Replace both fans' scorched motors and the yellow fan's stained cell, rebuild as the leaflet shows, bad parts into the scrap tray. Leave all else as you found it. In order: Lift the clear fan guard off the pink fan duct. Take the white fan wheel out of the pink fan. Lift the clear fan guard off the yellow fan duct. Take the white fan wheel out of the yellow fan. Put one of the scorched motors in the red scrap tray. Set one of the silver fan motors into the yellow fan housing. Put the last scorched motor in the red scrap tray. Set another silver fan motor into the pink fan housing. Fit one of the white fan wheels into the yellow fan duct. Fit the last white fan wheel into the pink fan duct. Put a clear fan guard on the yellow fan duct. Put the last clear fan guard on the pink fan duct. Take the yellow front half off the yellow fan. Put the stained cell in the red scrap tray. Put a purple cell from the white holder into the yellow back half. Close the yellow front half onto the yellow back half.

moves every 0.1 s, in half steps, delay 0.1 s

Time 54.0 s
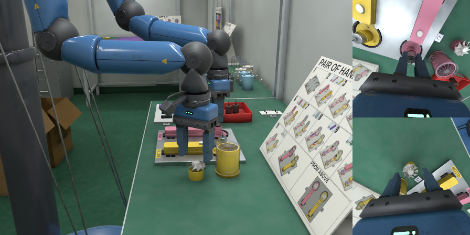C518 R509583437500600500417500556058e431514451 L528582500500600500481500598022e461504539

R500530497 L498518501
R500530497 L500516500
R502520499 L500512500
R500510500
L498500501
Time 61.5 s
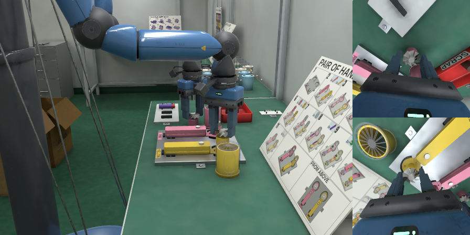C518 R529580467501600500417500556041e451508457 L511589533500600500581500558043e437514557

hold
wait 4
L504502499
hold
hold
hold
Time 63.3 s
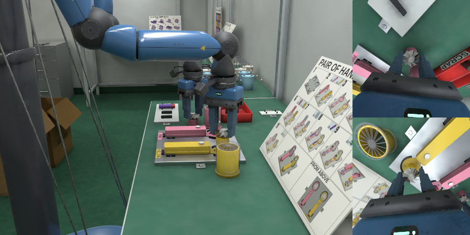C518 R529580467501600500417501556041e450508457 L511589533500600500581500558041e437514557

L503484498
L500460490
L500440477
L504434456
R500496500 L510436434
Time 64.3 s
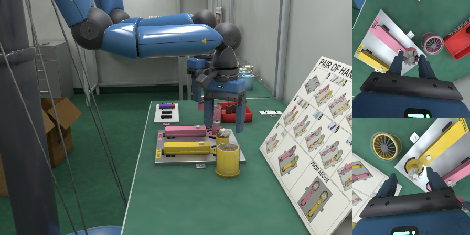C518 R529574461500600500417500556078e450509456 L520568508500600500581500558041e448510548

R500502407 L548518454
R500510427 L529530478
R501510452 L509530496
R500504477 L500524503
L497516502
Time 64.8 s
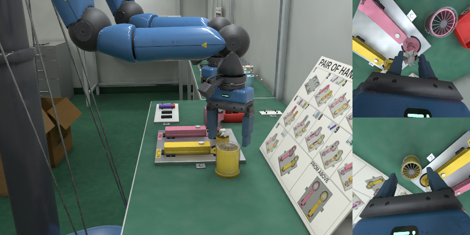C518 R529575441500600500417500556078e450508450 L529574499500600500581500558041e460505540

L498508501
hold
hold
hold
hold
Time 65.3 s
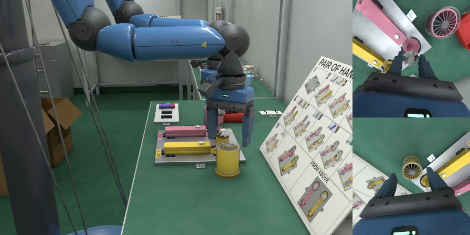C518 R529575441500600500417500556078e450508450 L529575500500600500581500558041e460504540

L498500501
hold
hold
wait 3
L498498501
hold
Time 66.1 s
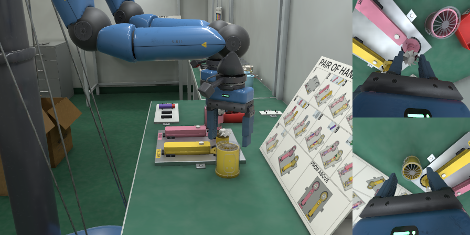C518 R529575441500600500417500556078e450508450 L528575500500600500581500558041e460505540

hold
L499500498
hold
hold
hold
L498502501
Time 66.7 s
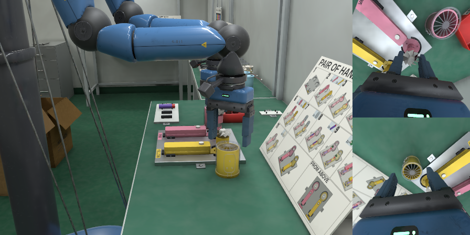C518 R529575441500600500417500556078e450508450 L528575500500600500581500558041e460505540

L498506501
L498512501
L500514500
L500510500
hold
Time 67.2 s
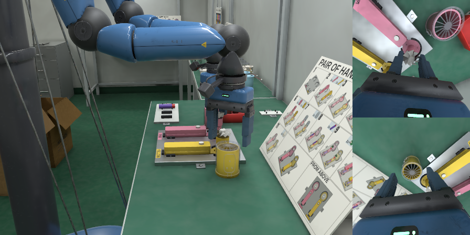C518 R529575441500600500417500556078e450508450 L528578500500600500581500558041e460505540

hold
L497500500
hold
hold
L500504500
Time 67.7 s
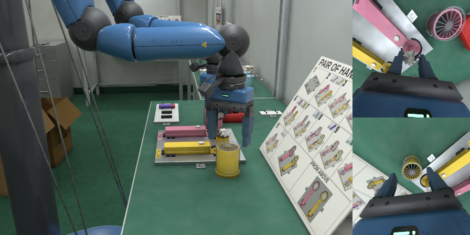C518 R529575441500600500417500556078e450508450 L528578500500600500581500558041e460505540

L500512500
L500518500
L500522500
L498526501
L500530500
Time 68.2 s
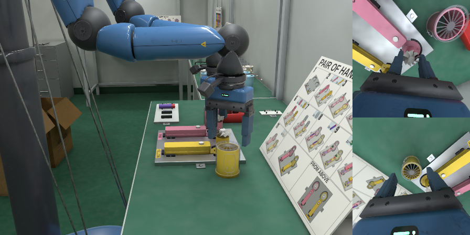C518 R529574442500600500417500556078e450508450 L528580500500600500581500558041e461504539

L500532500
R506508498 L500530500
R506522498 L498520501
R503534500 L497510500
R503532500 L499506498
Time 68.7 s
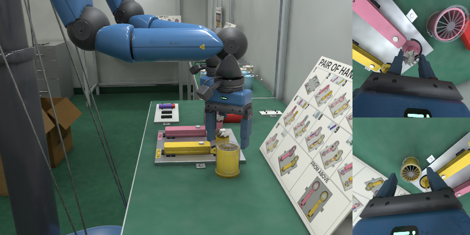C518 R529579441500600500417500556078e450508450 L528580500500600500581500559041e461504539

R500524500
R498510501
R498502501
hold
R502500499500500500471
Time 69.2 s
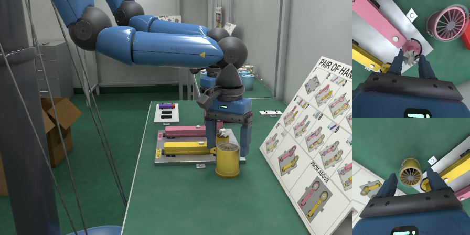C518 R529582442500600500417500556078e451508450 L528580500500600500581500558041e461504539

hold
hold
hold
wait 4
L500500500
hold
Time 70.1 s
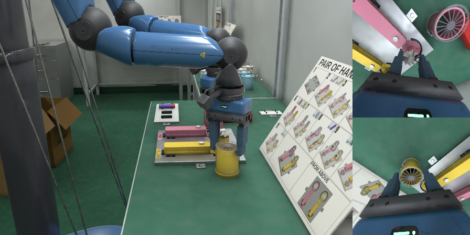C518 R529582442500600500417500556060e451508450 L528580500500600500581500558041e461504539

hold
hold
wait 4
R500494500 L500500500500500500517
R500482500
R500460503
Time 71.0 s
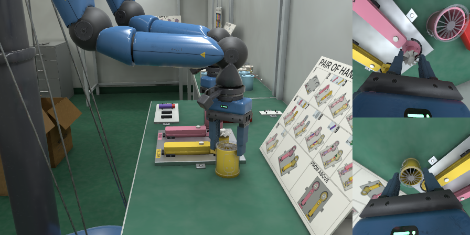C518 R529581442500600500417500556060e450508450 L528580500500600500581500558041e461504539

R500438507
R499424518
R500420533 L498496501
R500432553 L498482501
R500448573 L498468507500500500520
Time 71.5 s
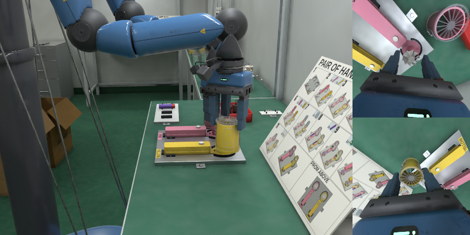C518 R529564446500600500418500557060e449509451 L528580500500600500581500558058e461504539

R499474581 L499466541
R501496580 L500472578
R501512560 L499488594
R500518536 L500502593
R501514514 L500508573
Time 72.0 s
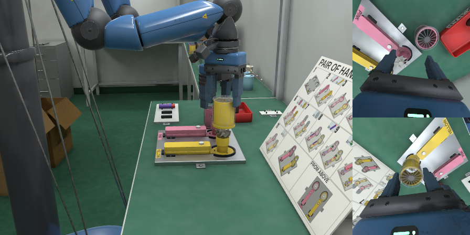C518 R529559465500600499417500556060e450508457 L528573514500600499581500558078e455508547

R500506503 L499508548
L500506523
hold
hold
hold
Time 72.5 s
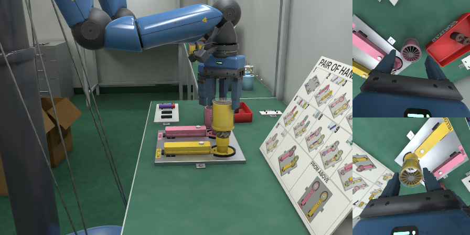C518 R529561467500600500418500557060e450509457 L528575525500600500581500558078e452510551

hold
R500502500
R502506499
R502524499
R500544500
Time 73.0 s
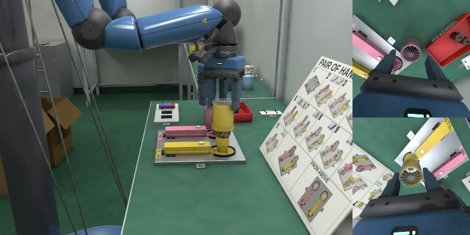C518 R529562467500600500417500556060e450508457 L528575525500600500581500558078e452510551

R498558501
R498562501
R500548500
R500530500
R500524500
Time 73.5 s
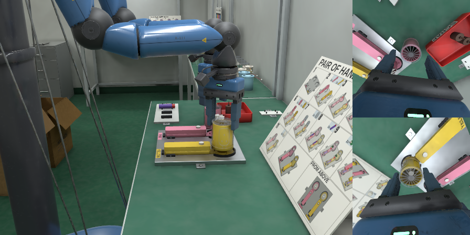C518 R529576467500600500417500556060e450508457 L528575525500600500581500558078e452510551

R500524500
R500524500
R500532500
hold
R499530498 L507508500
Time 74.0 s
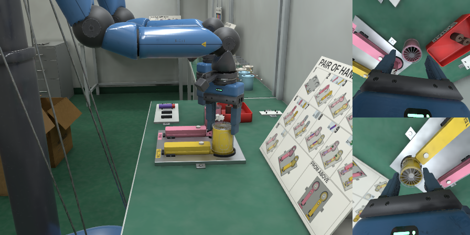C518 R529578467500600500417500556060e451508457 L527574525500600500581500558078e452509551

R499520498 L507522500
R499510498 L504534499
R500508500 L502532499
L502524499502502499500
L500512500
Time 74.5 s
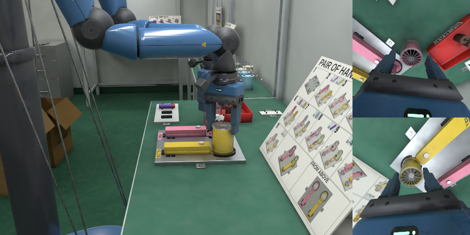C518 R529578467500600500417500556060e450508457 L527581525500600500581500558078e453510551

L500502500500500500500
hold
L503502500500500500471
hold
hold
